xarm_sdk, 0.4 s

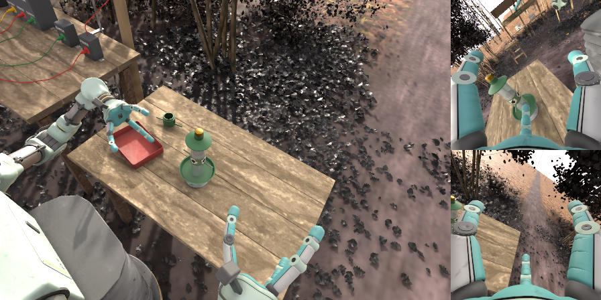R 413 -368 1236, 96 26 -7, 26 -97 -1, 142, tips 0 -82 147, 71 41 147, -71 41 147. L 452 149 1015, 1 -100 -7, -100 -1 -5, 142, tips 0 82 147, 71 -41 147, -71 -41 147. Base. Camera 219 -373 1661, 49 36 -79, 70 -71 11
right.set_servo_cartesian([413.5, -367.8, 1236.0, -169.7, -85.8, 4.5])
right.set_gripper_position(850)
right.move_thumb(0.0, -81.8, 146.7)
right.move_index(70.7, 40.8, 146.7)
right.move_middle(-70.7, 40.8, 146.7)
left.set_servo_cartesian([451.9, 148.9, 1014.6, -147.7, -85.1, -121.6])
left.set_gripper_position(850)
left.move_thumb(0.0, 82.0, 146.6)
left.move_index(71.1, -41.0, 146.5)
left.move_middle(-71.1, -41.1, 146.5)
base.move(0.0, 0.0, 0.0)

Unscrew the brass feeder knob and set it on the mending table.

right.set_servo_cartesian([412.4, -366.5, 1236.6, -172.3, -85.8, 7.1])
left.set_servo_cartesian([451.2, 150.1, 1014.7, -145.8, -85.2, -123.4])
base.move(16.2, -41.6, 0.0)
